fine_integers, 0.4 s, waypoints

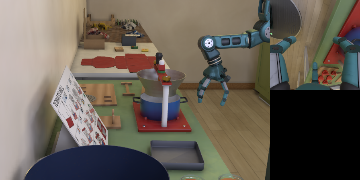R 315 36 831, 22 3 -97, 95 -21 21, 115, tips 0 -68 153, 56 32 153, -56 32 153. Base. Camera 749 1605 1356, -7 -95 -30, -100 7 2
31483,3558,83109,23365,18965,2893,11524,0,-6791,15290,5623,3246,15288,-5622,3246,15288,0,0,0

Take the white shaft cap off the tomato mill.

31087,3781,87443,25253,15255,5055,8743,0,-5663,15289,4127,2360,15285,-4128,2361,15284,1,0,0
